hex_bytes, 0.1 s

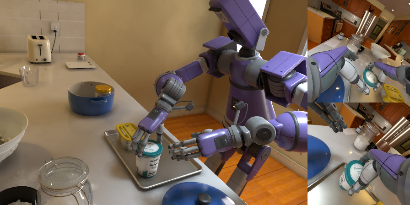R 37 475 720, -4 100 -4, -66 -6 -75, 92, tips 15 -9 124, 21 99 126, 4 99 125, -12 93 122. L 137 395 651, -65 50 58, 66 0 75, 96, tips 15 12 123, 21 -106 124, 4 -106 125, -13 -107 122. Camera 588, 4 39 92, 99 -11 0

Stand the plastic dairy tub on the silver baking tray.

8008008008008008003A68007337F38008807F380D86680080080D8008067FC8BB800800800000800800800800800800800800800800800800
